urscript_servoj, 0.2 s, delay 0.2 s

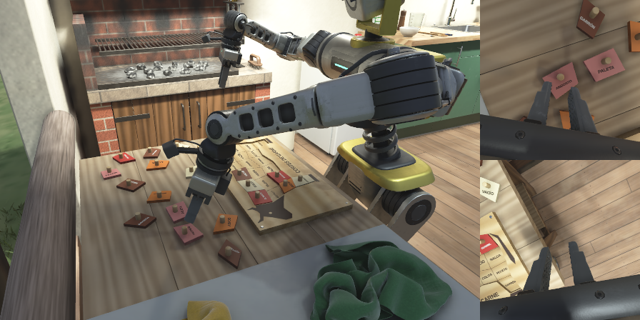R joints 137 104 -115 127 -93 102 33, 315 -422 171, 24 -4 -97, -15 -99 0, 25. L joints 109 38 -124 97 -90 48 33, 533 158 68, 33 -16 -93, -44 -90 0, 25. Torso joints 389. Base. Camera 613 746 498, -26 -84 -47, -95 30 0
servoj([2.3974, 1.8088, -2.0068, 2.2190, -1.6313, 1.7730, 0.5707]) # right
rq_move(196) # right
servoj([1.8963, 0.6573, -2.1588, 1.6938, -1.5639, 0.8403, 0.5836]) # left
rq_move(198) # left
set_torso([0.389])
set_base([0.000, 0.000, 0.0000])

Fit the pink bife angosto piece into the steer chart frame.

servoj([2.3970, 1.8075, -2.0076, 2.2177, -1.6313, 1.7722, 0.5707]) # right
servoj([1.8761, 0.6430, -2.1610, 1.6777, -1.5773, 0.8266, 0.5915]) # left
